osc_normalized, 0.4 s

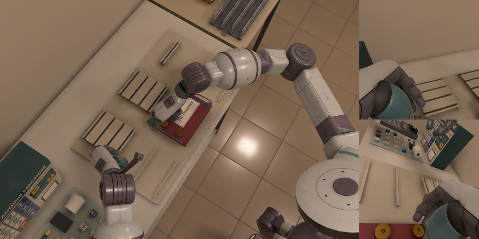R 740 10 72, 0 0 -100, 38 93 0, 36, tips 24 29 154, 33 86 155, 9 86 154. L 739 260 208, -2 -46 -89, -99 -14 9, 17, tips 21 -39 153, 30 -76 155, 6 -76 155. Base. Camera 413 494 1386, 20 -37 -91, -76 -64 9

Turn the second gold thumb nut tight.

[0.008, 0.013, -0.001, 0.000, 0.000, 0.000, 0.41, -0.014, 0.009, -0.008, 0.000, 0.000, 0.000, 0.000, 0.000, 0.000, 0.000, 0.000, 0.000, 0.000, 0.000, 0.000, 0.72, 0.000, 0.000, 0.000, 0.000, 0.000, 0.000, 0.000, 0.000, 0.000, 0.000, 0.000, 0.000]
